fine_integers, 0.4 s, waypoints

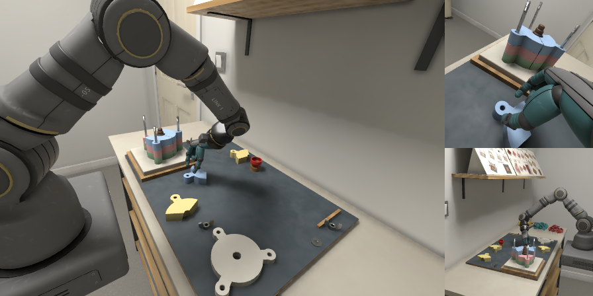R 411 112 69, -36 0 -93, -1 100 0, 21, tips 13 16 104, 13 62 105, 5 36 62. Base. Camera 169 -379 409, 53 72 -45, 82 -57 5
41132,11228,6946,109,-27740,22,2062,1270,1617,10450,1266,6240,10534,545,3638,6240,0,0,0

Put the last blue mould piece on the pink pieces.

41066,11397,3667,100,-27761,40,2075,1260,1629,10450,1262,6301,10544,469,3635,6247,9,-6,1
